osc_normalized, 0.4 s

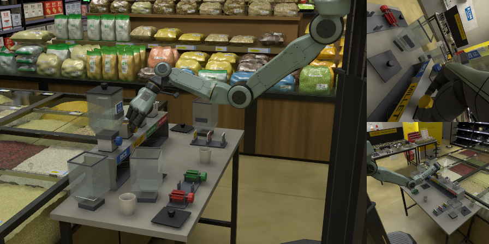R 741 -315 902, 37 -26 -89, 57 82 0, 17, tips 20 30 149, 21 79 150, 8 54 76, -14 51 67. Base. Camera 1031 1436 1512, -26 -91 -32, -96 28 -1

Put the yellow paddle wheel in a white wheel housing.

[0.000, 0.000, 0.000, 0.000, 0.000, 0.000, 0.68, -0.013, -0.161, 0.043, -0.024, 0.152, 0.046, 0.000, 0.000, 0.000, 0.000, 0.000, 0.000, 0.000, 0.000, 0.000]
